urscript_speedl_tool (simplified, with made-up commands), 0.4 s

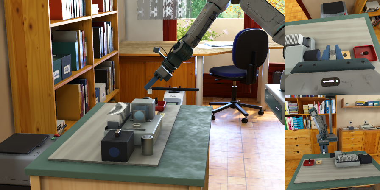R 17 418 1908, -69 71 14, 19 0 98, 18. Camera 1317, 0 23 97, 100 1 0

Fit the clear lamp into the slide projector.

speedl(in_tool([0.039, -0.211, -0.040, 0.00, 0.00, 0.00]), a=5)
rq_move(223)
